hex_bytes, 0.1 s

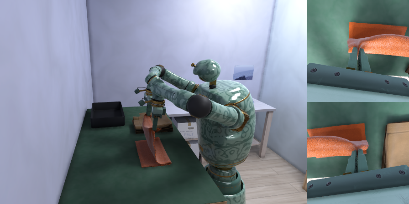R -24 471 1249, -11 99 -2, -32 -2 95, 4. L 12 471 1042, -11 99 -3, -4 2 100, 5. Base. Camera 677, 0 30 95, 100 -1 0

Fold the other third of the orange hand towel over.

83B80984A8037EE801F698367F58498017F3801F43800800800
